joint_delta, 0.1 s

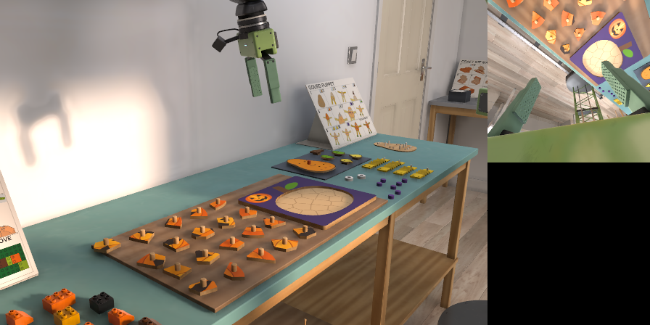R joints -2 48 83 1 61 0, 930 35 355, -20 1 -98, 3 -100 -1, 104. Torso joints 828. Base. Camera 1290 1028 497, -29 -92 -28, -95 30 0

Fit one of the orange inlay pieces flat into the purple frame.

R487529439501486497500 B500500500
